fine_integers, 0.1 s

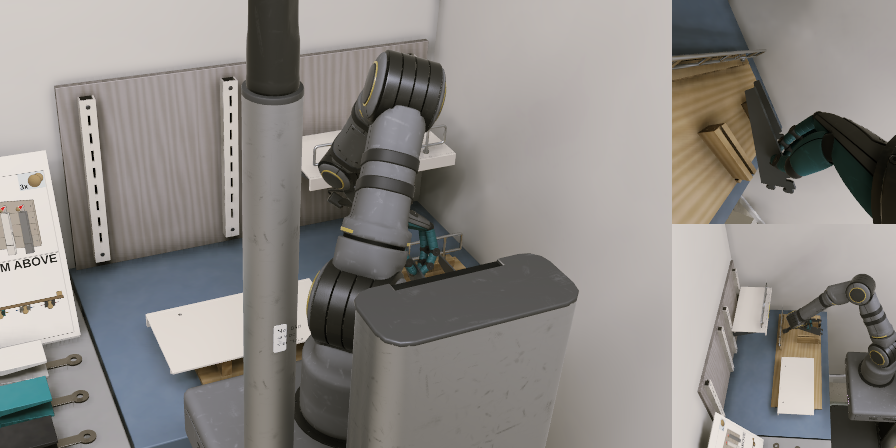R 340 -247 905, -41 0 -91, 0 -100 0, 0, tips 13 33 103, 17 46 104, 3 44 104. Base. Camera -758 430 1775, 77 -37 -53, -41 -91 4
34019,-24746,90511,30694,35,-6528,0,1341,3337,10325,1748,4572,10379,304,4435,10430,0,0,0

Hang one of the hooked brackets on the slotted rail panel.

34006,-24669,91707,30773,83,-6537,0,1373,3976,10107,1727,4244,10253,334,4130,10275,5,-11,-3
